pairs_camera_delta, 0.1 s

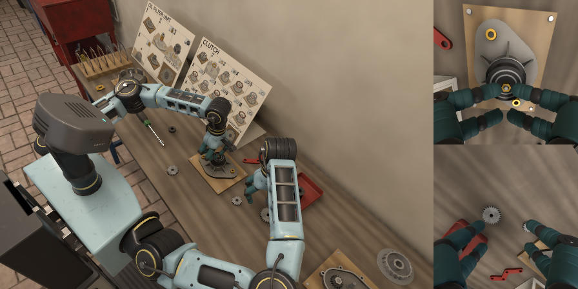R 139 157 807, -5 64 76, -99 -14 6, 55, tips 18 -36 131, 19 35 131, -19 35 131, -19 -35 131. L -7 39 996, -5 64 76, -75 48 -45, 10, tips 19 14 108, 19 -12 108, -19 -11 108, -19 9 108. Base. Camera 850, 5 -64 -76

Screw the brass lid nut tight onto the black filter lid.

R: position x=+0 y=+0 z=+0 thumb thumb_x=+0 thumb_y=+0 thumb_z=+0 index index_x=+0 index_y=+0 index_z=+0 middle middle_x=+0 middle_y=+1 middle_z=+0 ring ring_x=+0 ring_y=+0 ring_z=+0 | L: position x=-6 y=+8 z=-8 rotation rx=+1.9 ry=-24.9 rz=-29.3 grip=+5 thumb thumb_x=+0 thumb_y=+1 thumb_z=+1 index index_x=+0 index_y=-3 index_z=+1 middle middle_x=+0 middle_y=-3 middle_z=+1 ring ring_x=+0 ring_y=+5 ring_z=+1 | base forward=+0 left=+0 turn_left=+0.0
